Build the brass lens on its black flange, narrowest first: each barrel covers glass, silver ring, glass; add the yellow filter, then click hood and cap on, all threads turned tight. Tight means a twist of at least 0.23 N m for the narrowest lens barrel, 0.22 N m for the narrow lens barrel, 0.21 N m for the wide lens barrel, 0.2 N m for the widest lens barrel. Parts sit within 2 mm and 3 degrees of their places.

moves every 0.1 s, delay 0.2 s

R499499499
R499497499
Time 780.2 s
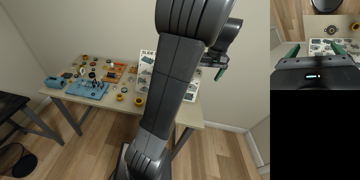C545 R586600368500600500402500518110e524512307

R499491500e500492500
R500484500e500483501
R500478500e500479500
R499474499e499479498
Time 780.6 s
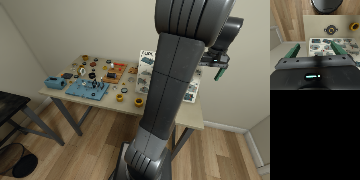C545 R586599368500600500402500518110e524513306

R499476499e499479499
R499479499e500479500
R499480500e500480500
R499480500e500480500
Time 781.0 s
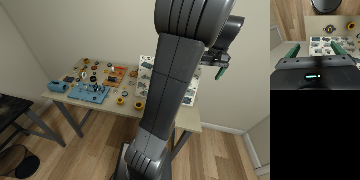C545 R586598368500600500402500518110e524513306

R499480499e500480500
R499481499e500480500
R499486499e501481502
Re501489502
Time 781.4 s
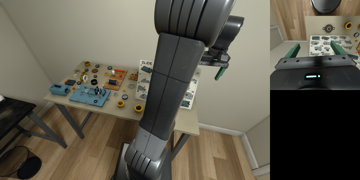C545 R586599368500600500402500518110e524513306

R500498500
hold
hold
hold
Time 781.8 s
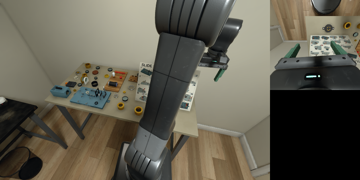C545 R586600368500600500402500518110e524512307

R493501506500500500460
R487503514500500500460
R478506524500500500460
R472508532
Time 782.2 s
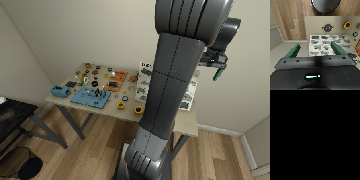C545 R585601371500600500402500518110e524512307

R468509536
R467509537501500500460
R466509538501500500475
R466509538
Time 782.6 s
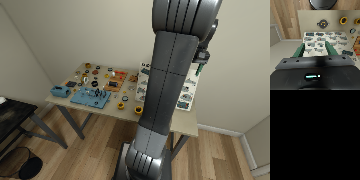C545 R573604385500600499402500518062e523514313

R467510537
R468510537
R468509536
R470508534
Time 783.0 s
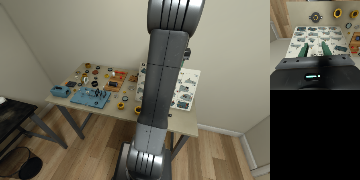C545 R558609402500600499402500518047e521516323

R477506525
R485504516
R492501507
hold
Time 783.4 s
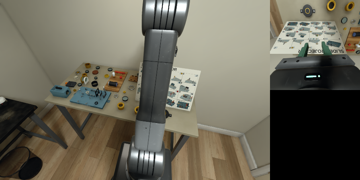C545 R547613415500600499402500518047e518521333

hold
hold
hold
hold
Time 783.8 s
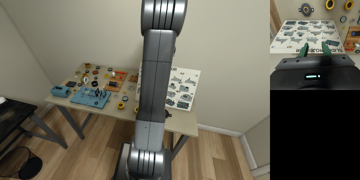C545 R545613417500600500402500518047e517521335

R500499498
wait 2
R500499499
hold
B501501499
B507506496
B519515489
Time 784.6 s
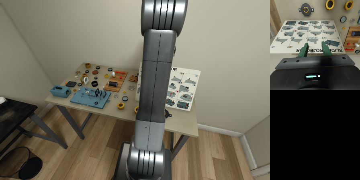C545 R545613417500600500402500518047e517521335

B531524482
B538530479
B538531478
R500499499 B533526481
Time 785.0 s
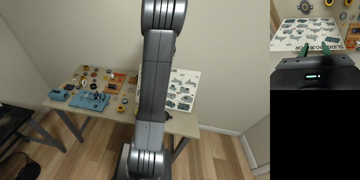C545 R545612417500600500402500518047e517521336

B523518486
B510508494
hold
hold
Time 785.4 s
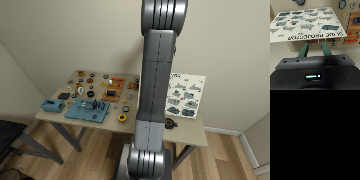C545 R546613416500600500402500518047e518521333

hold
hold
hold
hold
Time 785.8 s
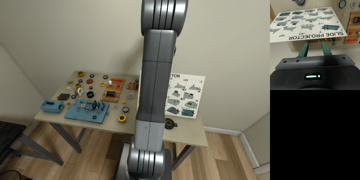C545 R546612417500600500402500518047e517521335

hold
R499494500
R497491503
R492498509
